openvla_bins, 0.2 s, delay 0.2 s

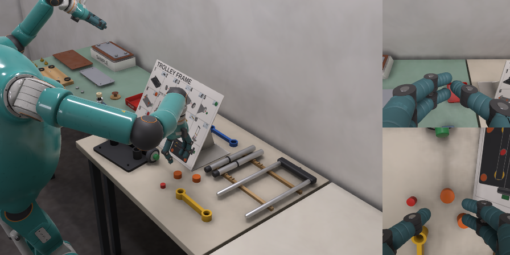R -50 101 1710, -1 84 54, 73 -36 58, 41, tips 0 -29 145, 12 29 147, -12 28 147. L -371 -426 2023, 65 32 69, 55 42 -72, 0, tips 0 14 144, 12 -1 145, -12 -1 145. Base. Camera 1823, -1 -86 -52

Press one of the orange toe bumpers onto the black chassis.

128 143 138 128 128 128 82 128 128 128 128 128 128 128 128 128 128 128 128 128 128 128 0 128 126 127 128 129 128 128 129 128 128 128 128
